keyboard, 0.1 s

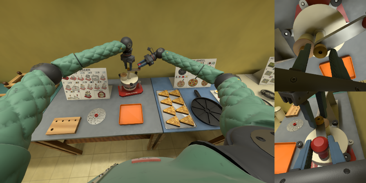R 18 456 725, -88 42 -23, -26 0 97, 31. L -79 470 701, 0 100 0, 86 0 -51, 38. Base. Head -14 47. Camera 737, 0 74 67, 100 0 0

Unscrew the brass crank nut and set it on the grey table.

R> x2 L> x38
